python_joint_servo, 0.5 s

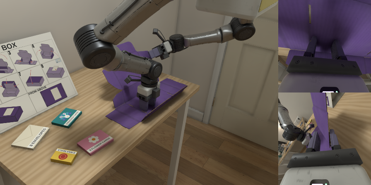R joints 2 34 -38 96 115 -34 -62, 394 -98 945, 33 92 -21, 75 -39 -53, 30. L joints 44 29 -112 103 34 -65 95, 255 104 814, 0 0 -100, -3 -100 0, 45. Torso joints 706. Base. Camera -238 873 1408, 50 -71 -51, -80 -60 5
right.servo_j([0.034, 0.590, -0.666, 1.676, 2.015, -0.586, -1.086])
right.gripper.move(0.030)
left.servo_j([0.767, 0.498, -1.961, 1.795, 0.598, -1.128, 1.661])
left.gripper.move(0.045)
torso.move(0.706)
base.move(0.000, 0.000, 0.000)

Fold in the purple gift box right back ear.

right.servo_j([0.054, 0.670, -0.673, 1.678, 2.071, -0.617, -1.000])
left.servo_j([0.761, 0.494, -1.964, 1.779, 0.596, -1.116, 1.655])
